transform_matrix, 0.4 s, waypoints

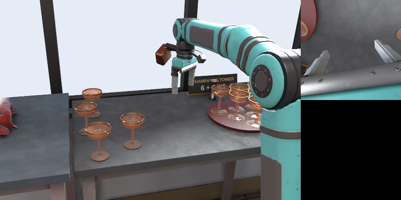R 705 -244 180, 0 -1 -100, -27 96 -1, 110. Camera -122 536 600, 74 -55 -39, -59 -80 1
matrix: -0.962 -0.271 0.001 0.705 -0.271 0.962 -0.006 -0.244 0.001 -0.006 -1.000 0.180; gripper: 0.110

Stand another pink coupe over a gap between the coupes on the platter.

matrix: -0.998 -0.061 0.001 0.704 -0.061 0.998 0.001 -0.070 -0.001 0.001 -1.000 0.162
